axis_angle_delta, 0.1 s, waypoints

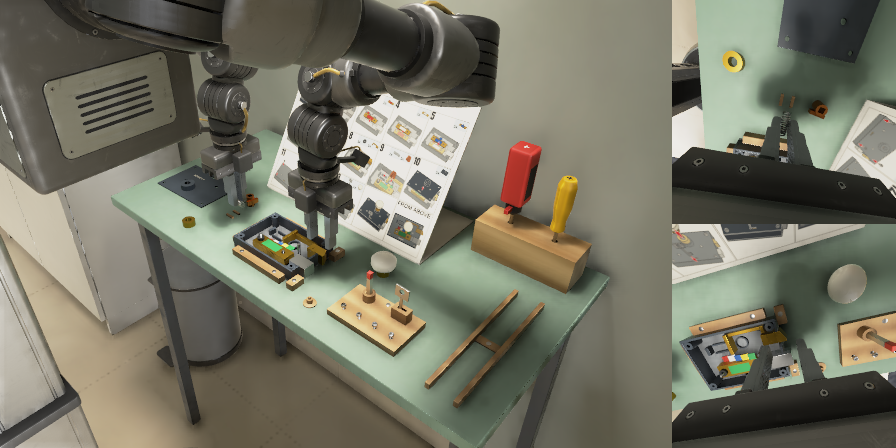R 403 -82 68, 2 0 -100, -1 -100 0, 34. L 400 153 53, 0 -1 -100, 100 -1 0, 11. Base. Camera -173 -649 659, 60 56 -57, 68 -74 0

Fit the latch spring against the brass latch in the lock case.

right position: -2.9 -9.3 3.5; rotation: -0.84 0.05 0.54 0.7; gripper: 2.0
left position: 0.5 -8.2 1.0; rotation: 0.65 0.52 0.55 0.6; gripper: 0.0
base: 0.0 0.0 0.0
